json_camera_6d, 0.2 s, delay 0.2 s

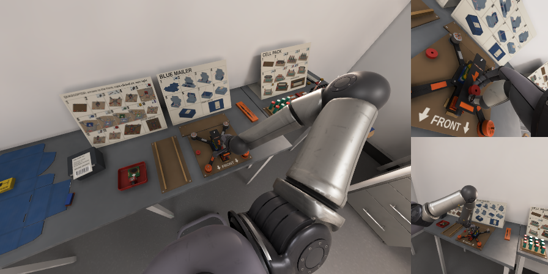R 92 53 683, -1 58 82, -14 -81 57, 18, tips 11 23 104, 20 53 105, 5 54 105, -9 36 47. Base. Head -22 55. Camera 665, 0 -57 -82
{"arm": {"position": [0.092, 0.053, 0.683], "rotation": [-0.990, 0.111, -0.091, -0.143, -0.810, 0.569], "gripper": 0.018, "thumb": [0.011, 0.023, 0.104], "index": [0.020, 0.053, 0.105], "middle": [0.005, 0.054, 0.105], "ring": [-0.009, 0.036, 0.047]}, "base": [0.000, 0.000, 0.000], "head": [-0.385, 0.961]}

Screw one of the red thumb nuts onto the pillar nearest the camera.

{"arm": {"position": [0.093, 0.054, 0.682], "rotation": [-0.551, -0.681, 0.482, 0.834, -0.453, 0.313], "gripper": 0.004, "thumb": [0.014, 0.037, 0.100], "index": [0.019, 0.049, 0.104], "middle": [0.005, 0.047, 0.103], "ring": [-0.009, 0.037, 0.047]}, "base": [0.000, 0.000, 0.000], "head": [-0.385, 0.961]}
